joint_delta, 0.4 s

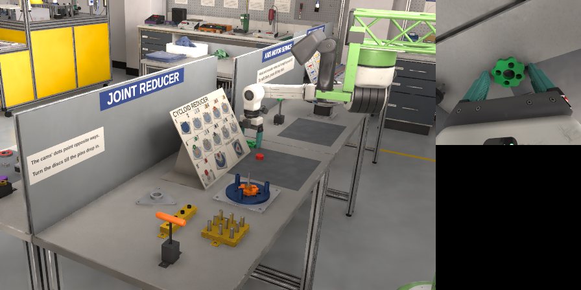R joints 76 76 -92 60 -102 82 94, 774 -396 865, 0 0 -100, -95 32 0, 82. Torso joints 434. Base. Camera 364 1418 1570, 27 -89 -36, -95 -31 4

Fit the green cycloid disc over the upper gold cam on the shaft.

R501499500500500498497460 B500500500
